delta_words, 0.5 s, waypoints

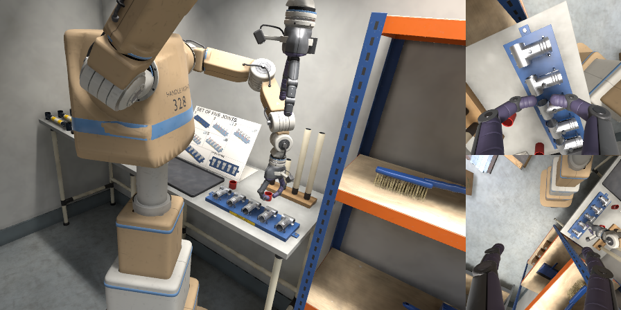R 129 129 634, 0 100 0, 8 0 100, 126, tips 0 -74 146, 0 74 147. L 203 569 955, 0 100 0, -82 0 -57, 19, tips 0 18 130, 0 -17 130. Base. Camera 670, 4 39 92, 99 -10 0

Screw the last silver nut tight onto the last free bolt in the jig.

R right 2 down 1 near 3 tipaway 0 L right 2 down 1 near 2 tipaway 0 open 1t500500500i500500500 B485509502
